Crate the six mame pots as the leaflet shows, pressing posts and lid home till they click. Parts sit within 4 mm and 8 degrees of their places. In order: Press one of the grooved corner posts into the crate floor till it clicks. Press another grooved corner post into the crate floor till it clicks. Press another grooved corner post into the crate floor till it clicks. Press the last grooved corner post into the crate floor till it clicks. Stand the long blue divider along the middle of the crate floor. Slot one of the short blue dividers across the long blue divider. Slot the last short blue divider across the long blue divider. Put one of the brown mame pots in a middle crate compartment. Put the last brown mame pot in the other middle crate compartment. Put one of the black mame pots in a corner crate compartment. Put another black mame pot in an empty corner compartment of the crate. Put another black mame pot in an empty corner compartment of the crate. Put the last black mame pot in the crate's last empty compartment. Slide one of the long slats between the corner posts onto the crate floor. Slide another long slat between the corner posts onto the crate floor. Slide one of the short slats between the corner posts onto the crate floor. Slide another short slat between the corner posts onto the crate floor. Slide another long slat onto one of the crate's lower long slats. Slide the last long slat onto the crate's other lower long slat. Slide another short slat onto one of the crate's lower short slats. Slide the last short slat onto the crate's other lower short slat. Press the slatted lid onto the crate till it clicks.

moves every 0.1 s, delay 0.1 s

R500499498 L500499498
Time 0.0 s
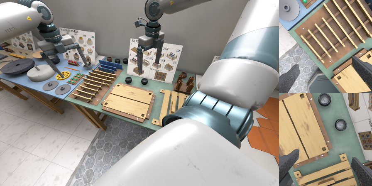C551 R514581365500600500575500566128e594491345 L406584357500600500575500566128e388523274 E459551

B501501497
B502504490
B504508481
B506513472
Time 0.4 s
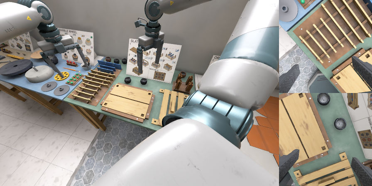C551 R514582365500600500575500566128e593491346 L406584357500600500575500566128e388523273 E459551

B508517462
B510520453
B512523446
B514526439
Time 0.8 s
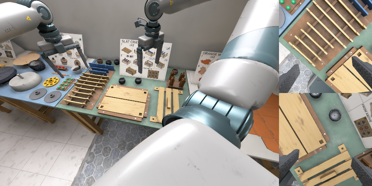C551 R514581365500600500575500566128e592491348 L406584357500600500575500566128e388523272 E459551

B515529433
B516531427
B518532423
B519533421
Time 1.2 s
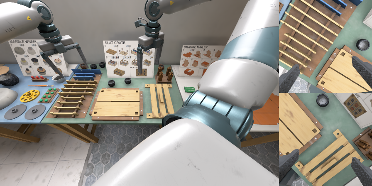C551 R514581365500600500575500566128e592491349 L406584357500600500575500566128e388523271 E459551

B519534419
B518534418
B518534419
B518533422
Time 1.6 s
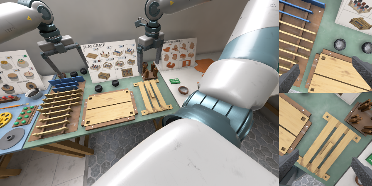C551 R514582365500600500575500566128e592491349 L406584357500600499575500566128e389523271 E459551

B518532425
B516530429
B515528434
B513525440
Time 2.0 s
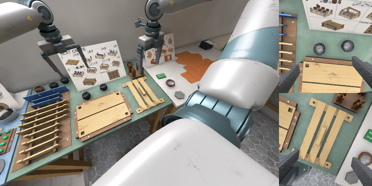C551 R514582365500600500575500566128e593491348 L406584357500600500575500566128e389523272 E459551

B512522447
B510519456
B508516464
B505511473
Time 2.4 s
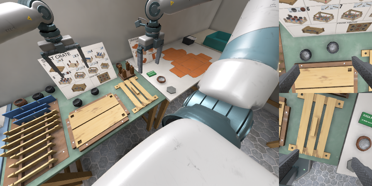C551 R514582365500600500575500566128e593491347 L406584357500600500575500566128e389523273 E459551

B503507483
B501503493
hold
hold
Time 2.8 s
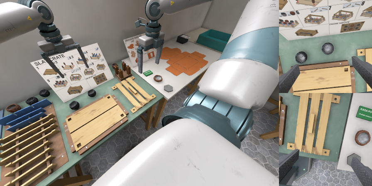C551 R514581365500600500575500566128e594491346 L406584357500600500575500566128e388523274 E459551

hold
hold
E507500
E529498
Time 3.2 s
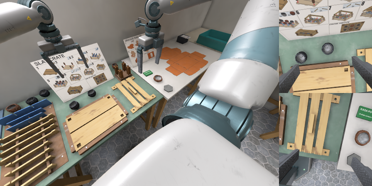C551 R514581365500600500575500566128e594491345 L406584357500600500575500566128e388523274 E459551

E561497
E593495
E614494
E617493
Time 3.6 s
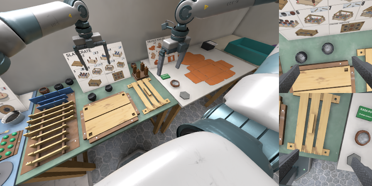C550 R550582356500600500590500544128e622491316 L444584377500600500590500544128e404523302 E474550

E602494
E571496
hold
hold
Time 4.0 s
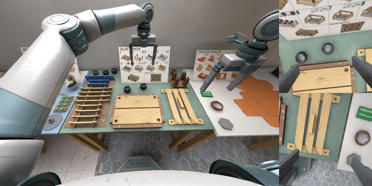C549 R597582325500600500600500504128e647492259 L508585387500600500600500504128e442524334 E498549

hold
hold
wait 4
R500499499500501500500
R502498499501502500500
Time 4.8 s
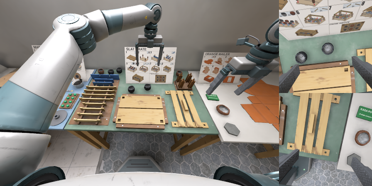C549 R600582321500600500600500500128e648492255 L514585387500600500600500500128e446524335 E500549

R505498499501503501500
R507497499501505501500
R509497499502507502500
R512496500502508502500
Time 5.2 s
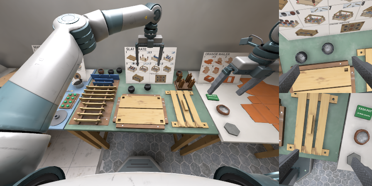C549 R602582321499600501600501496128e649493253 L514585387500600500600500500128e446524335 E500549

R514497500502510503500
R516497500502511503500
R517498499502513503500e510513485
R518498499503514504500e510515483
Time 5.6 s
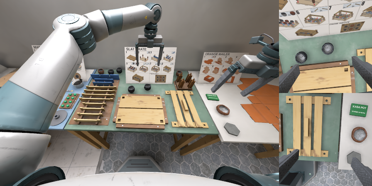C549 R607581322495600503599505485128e652497248 L514585387500600500600500500128e446524335 E500549

R519499499503515505500
R520501499502515506500
R520503500502516506500
R519505500502517507500
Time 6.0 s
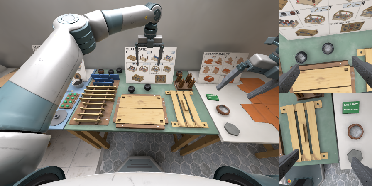C549 R613582322490599507594512469128e656503242 L514585387500600500600500500128e446524336 E500549

R517506501501517508500e514533486
R516508501501517509500e514538487
R514510502500517509500e513539491
R511512504500517510500e512542493
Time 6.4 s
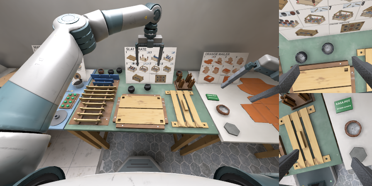C549 R619584323482598512585521452128e661514236 L514585387500600500600500500128e445524336 E500549

R508514505499516510500e510542499
R504516507498516511500e509545503
R500517510498515511500e508546506
R496517512497514511500e507549510
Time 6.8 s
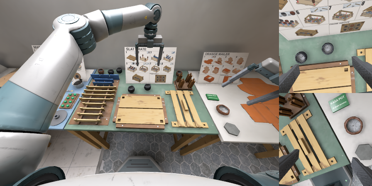C549 R622589325473595514571530437128e664527234 L514585387500600500600500500128e445524336 E500549

R492518515497513511500e506550516
R487517518496511511500
R483517521496510511500
R478515523495509510500e498545532
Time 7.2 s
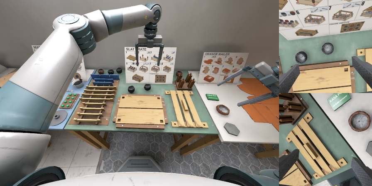C549 R620595331463592516557536426128e666542237 L514585387500600500600500500128e445524336 E500549

R475513525495508509500e496540534
R471510527494507508500e493535540
R469508528494505507500e490532545
R466505529494504506500e488526547
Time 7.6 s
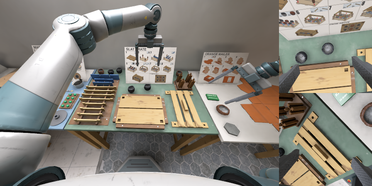C549 R612600339455588513546536419128e665555247 L513585387500600500600500500128e445524336 E500549

R464502529494504505500e486520548
R462499529494503503500e485513548
R461496529495502502500e483510549
R461494528495502500500e481505550
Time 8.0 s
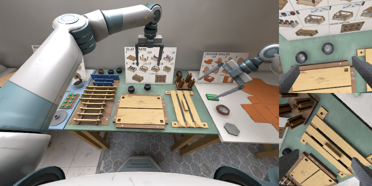C549 R601601349450586509541532415128e661562262 L513585387500600500600500500128e445524335 E500549

R462491527495501499500e480500549
R464490526495501497500e479494548
R467489524496501495500e478489547
R470489523497500493500e478487543
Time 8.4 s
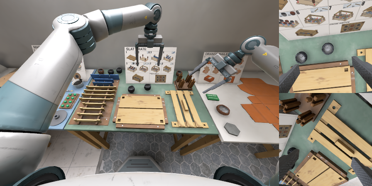C549 R589598358451587504540526412128e655562278 L514585387500600500600500500128e445523335 E500549

R474489520498500492500e478484540
R480490518498499490500e478483537
R485491517498499488500e479481533
R491492515499499486500e479480531
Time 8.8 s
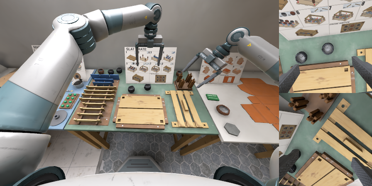C549 R581596364460592501543519412128e648557291 L514585387500600500600500500128e445523335 E500549

R496492514500499486500e480479528
R501492512500498485500e481479525
R504492511500498485500e482479522 Le504501500
R506492510500498485500e484480518
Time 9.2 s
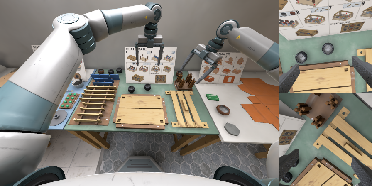C549 R580594369475597499547511412128e642550300 L514585387500600500600500500128e446523335 E500549

R508492509501499486500e485480516
R509492508501499487500
R509492506501499488500
R507492505501499490500
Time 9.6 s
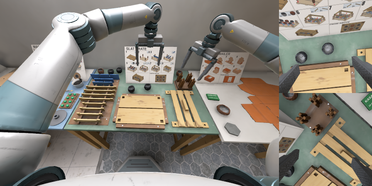C549 R583591373490599499549504413128e638543305 L514584387500600500600500500128e446523335 E500549

R506493504501500492500
R504495503500500494500e492492508
R502496501500500496500e494493506
R501497500
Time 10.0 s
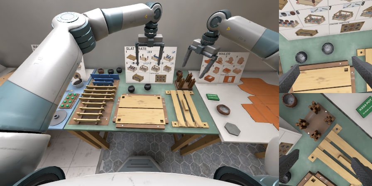C549 R585589374499600500550500413128e635541307 L514584386500600500600500500128e446523335 E500549

hold
hold
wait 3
R498498497
hold
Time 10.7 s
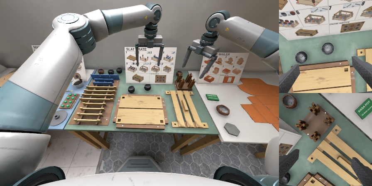C549 R585590374500600500550500413128e635540307 L514585386500600500600500500128e446523335 E500549

hold
R499498498
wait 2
R499502502500503500460 L490501501500496500460
R499506505500507500460 L480503504500491500460
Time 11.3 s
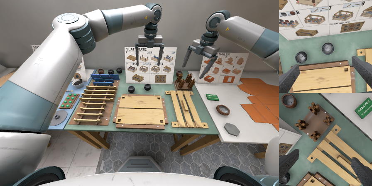C549 R585589374500600500550500413128e635540307 L514585386500600500600500500128e446523335 E500549

R499512510500513500460 L467507509500485500460
R498516514500517499460 L457510512500480500460
R499519517501520499464 L450512515500477500460
R499520518501521499500 L447513515500476500472
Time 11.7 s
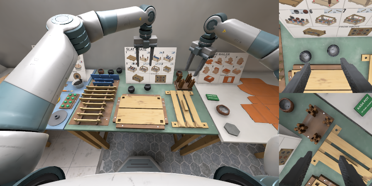C549 R585593377500600499540499408051e633541309 L505587389500600500599500514058e439524335 E500549

R500522518501522500500 L445513515500475500500
R500523518501522500500 L445512515500475500500
R500526518501521500500 L445512515500474500500
R500529515501519500500 L445512516500474500500
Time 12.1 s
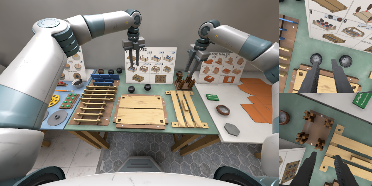C549 R586600383500600500516500401044e631544312 L488591394500600500591500541030e427527335 E500549

R499529511501514500500 L444513516500474500500
R499524506 L444513516501475500500
R499516502500504500500 L445513516501475500500
L445513515500475500500
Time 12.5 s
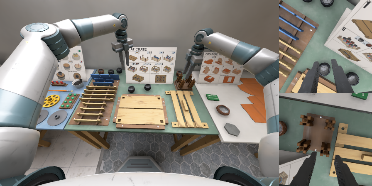C549 R586610387500600500499500400044e628549314 L471596400500600499575500566030e416529334 E500549

L445513515500474500500
L445513515500474500500
L445514516500474500500
L445515516500475500500
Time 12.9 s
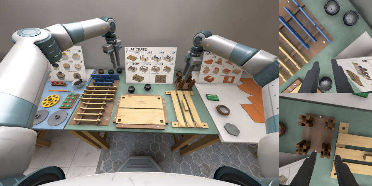C549 R586612388500600500497500400044e628550314 L453600405500600500553500585030e409533332 E500549

L445517516501475501500
L445518516501475501500
L447519515501475501500
L451521513500477500500
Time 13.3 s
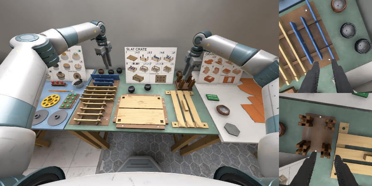C549 R586612388500600500497500400044e628550314 L435606411500600500527500596030e404537331 E500549

L461520510500482500500
L473519507501488500500
L485513503501493501500
hold
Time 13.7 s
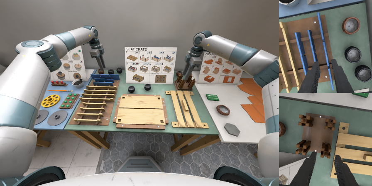C549 R586612388500600500497500400044e629550314 L422613415501600499505501600030e404542331 E500549

hold
hold
hold
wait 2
L500499497
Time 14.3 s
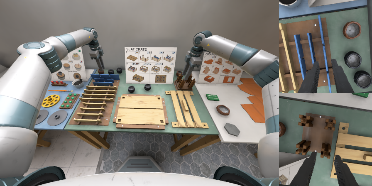C549 R586612388500600500497500400044e629550314 L420615416500600500502500600030e404543331 E500549

L500498497
L500498497
hold
hold
hold
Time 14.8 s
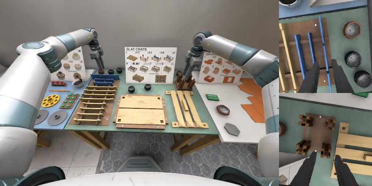C549 R586612388500600500497500400044e629550314 L420614416500600500502500600030e403542331 E500549

R500508499
R500518499
R500531498
R501537498
R501535498
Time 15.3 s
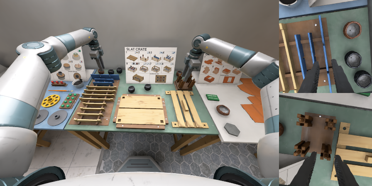C549 R586617388500600500497500400044e629552314 L420614416500600500502500600030e403542331 E500549

R501527499
R500516499
hold
hold
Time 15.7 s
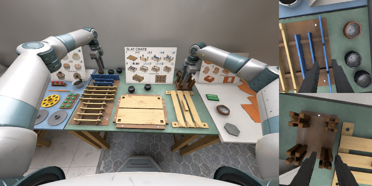C549 R586627388500600500497500400044e628557313 L420614415500600500502500600030e403542331 E500549

hold
R500499498501500500460
R500499498501500500460
R500499499500500500471
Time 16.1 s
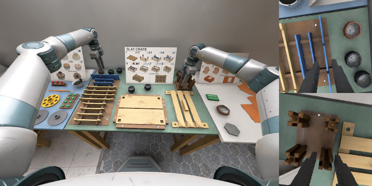C549 R586627388500600500497500400029e629557313 L420614416500600500502500600030e403542331 E500549

R499499499
hold
hold
hold
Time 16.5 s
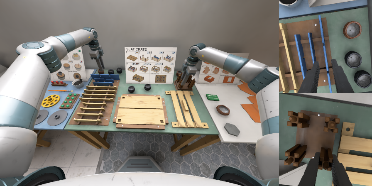C549 R586627388500600500497500400027e629557313 L420614416500600500502500600030e403542331 E500549

R500488499
R499475498
R494458495
R486449490
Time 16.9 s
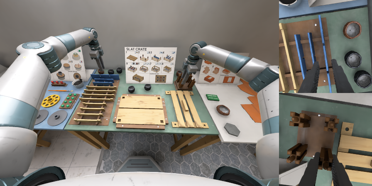C549 R586623387500600500497500400027e629556313 L420614415500600500502500600030e403542331 E500549

R471453481e496477505
R457465472
R446480465
R441490462
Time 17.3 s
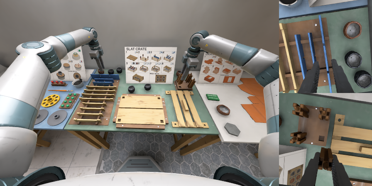C549 R577609381500600501497501400027e629549313 L420614416500600500502500600030e403542331 E500549

R440496461
R440498460
R439499459
R439499459
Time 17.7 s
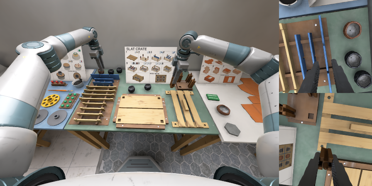C549 R557608369501600501497501400027e625548316 L420614416500600500502500600030e403542331 E500549

R438499459
R439499460
R439499460500500500500
R440499460e459498523
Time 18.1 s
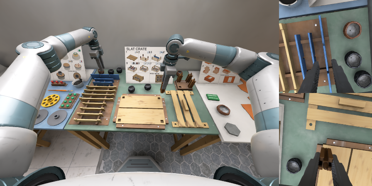C549 R538608356501600500497500400027e617548322 L420614416500600500502500600030e404542331 E500549

R440499460e456497522
R440499460
R440500460
R440500460
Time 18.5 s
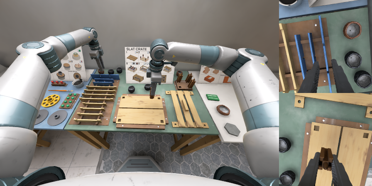C549 R518608344501600501497501400027e603547330 L420614416500600500502500600030e404542331 E500549

R440499460
R440499460
R440500460
R440502460
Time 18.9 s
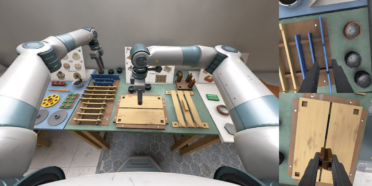C549 R498608331501600501497501400027e584547336 L420614416500600500502500600030e404542331 E500549

R440505460
R442509461
R447516464
R454522468
